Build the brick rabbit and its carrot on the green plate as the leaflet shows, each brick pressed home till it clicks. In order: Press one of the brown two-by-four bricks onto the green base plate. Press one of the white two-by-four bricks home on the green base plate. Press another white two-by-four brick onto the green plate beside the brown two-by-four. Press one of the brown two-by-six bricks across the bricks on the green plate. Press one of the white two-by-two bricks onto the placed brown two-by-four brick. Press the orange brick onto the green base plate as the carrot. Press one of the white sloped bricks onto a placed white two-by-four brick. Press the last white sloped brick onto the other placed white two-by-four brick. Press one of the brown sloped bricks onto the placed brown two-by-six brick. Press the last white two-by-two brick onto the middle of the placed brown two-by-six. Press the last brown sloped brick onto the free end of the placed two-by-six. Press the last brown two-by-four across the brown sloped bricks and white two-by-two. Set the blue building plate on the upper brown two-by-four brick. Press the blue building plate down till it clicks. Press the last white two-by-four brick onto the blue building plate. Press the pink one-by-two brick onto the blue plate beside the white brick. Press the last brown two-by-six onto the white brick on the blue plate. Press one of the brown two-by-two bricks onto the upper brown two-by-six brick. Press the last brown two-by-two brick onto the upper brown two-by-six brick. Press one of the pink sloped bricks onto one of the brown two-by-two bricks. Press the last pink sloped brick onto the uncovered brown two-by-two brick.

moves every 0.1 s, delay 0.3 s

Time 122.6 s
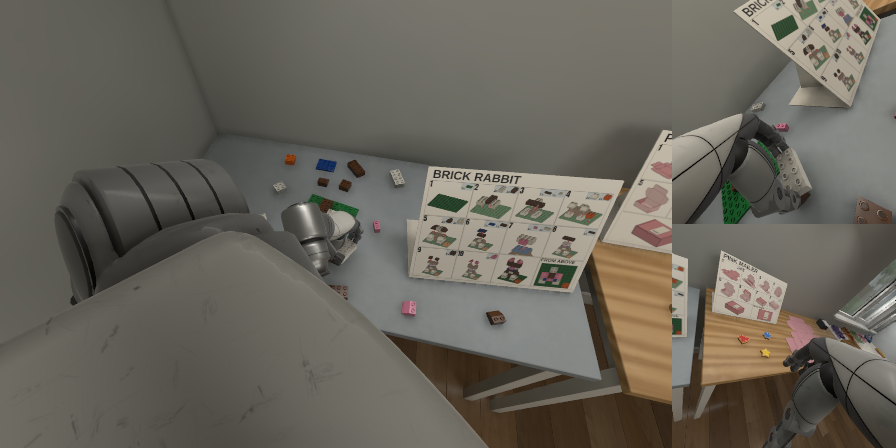C555 R663598228500600500583500556103t509490633i525612635m507613635r489613631e609602153 L500669355500600499438499422057t513486634i525413635m507412635r489453560e408619292 E555555

L466497548500489500500t504453485
L468499544500489501500t504453485
L471501540501490501500t503453485
L478507530501493501500t503453485
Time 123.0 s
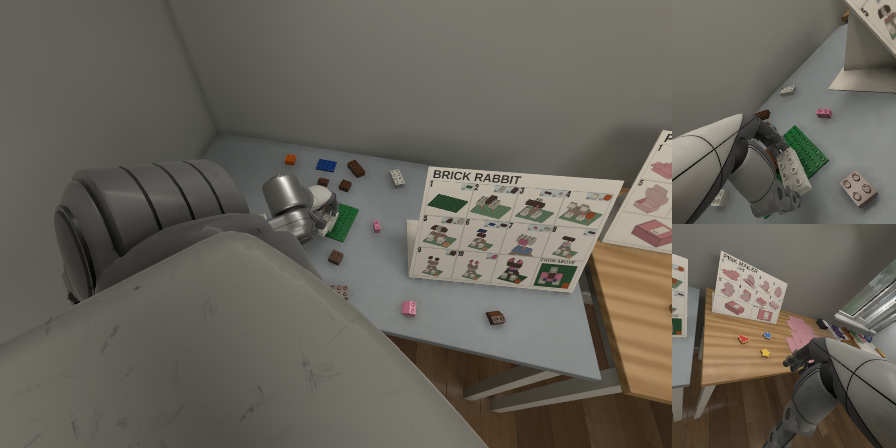C555 R663598228500600500583500556103t509490633i525612635m507613635r489613631e610602153 L488668372500600499449499414057t513486634i525413635m507412635r489453560e405616298 E555555

L485512520501495500500t503453485
L493516510t503453485
L497517503t503453485
L500514499t503453485
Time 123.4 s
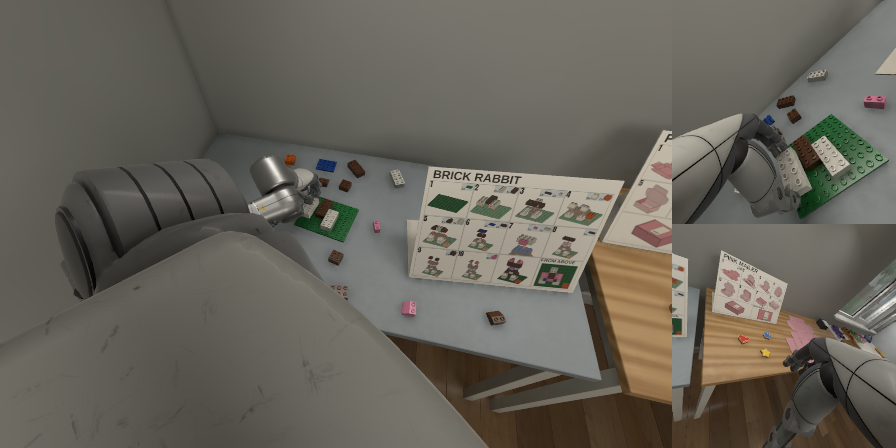C555 R663598228500600500583500556103t509490633i525612635m507613635r489613631e610602153 L477670388500600499460499408057t513486634i525413635m507412635r489453560e405614303 E555555

L500509498t503453485
L500504499t503453485
Lt503453485
Lt503453485
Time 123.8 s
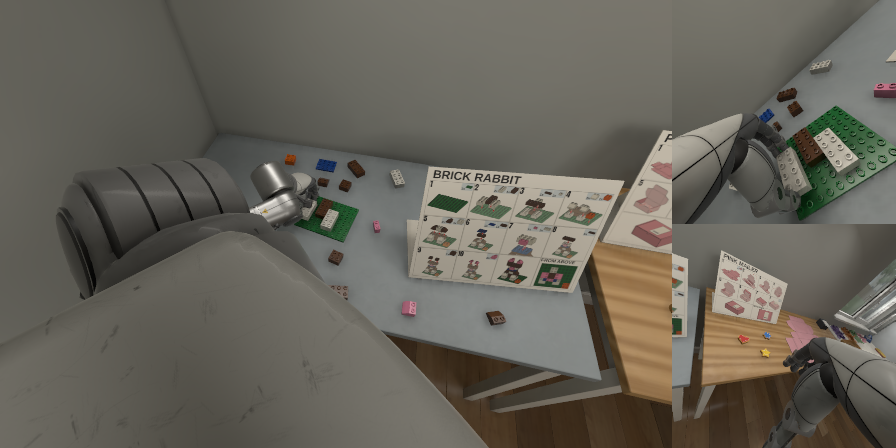C555 R663598228500600500583500556103t509490633i525612635m507613635r489613631e609602153 L477676389500600499461499408057t513486634i525413635m507412635r489453560e406615302 E555555

Lt503453485
Lt503453485
Lt503453485
Lt503453485
Lt503453485
Lt503453485
Lt503453485
L500499499t503453485
Lt503453485m499524494
Lt503453485
Lt503453485
L499499499t503453485
